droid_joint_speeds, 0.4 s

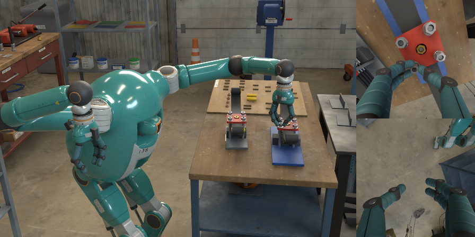R joints 115 136 -63 122 121 -108 -71, 267 -460 233, 0 0 -100, 0 100 0, 40, tips 0 -29 145, 12 28 146, -12 28 146. L joints 107 71 -62 77 -86 101 26, 592 321 128, 0 0 -100, 100 -10 0, 8, tips 0 13 145, 12 -10 146, -12 -13 147. Torso joints 383. Base. Camera 1116 -1247 886, -50 76 -41, 84 54 -4

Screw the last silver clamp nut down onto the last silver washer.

[0.00, 0.00, 0.00, 0.00, 0.00, 0.00, 0.00, 0.68, 0.000, 0.000, 0.000, 0.000, 0.000, 0.000, 0.000, 0.000, 0.000, -0.03, -0.02, 0.06, 0.00, -0.02, 0.03, -1.94, 1.00, 0.000, 0.000, 0.000, 0.000, 0.000, 0.000, 0.000, 0.000, 0.000, 0.000, 0.000, 0.000, 0.000]
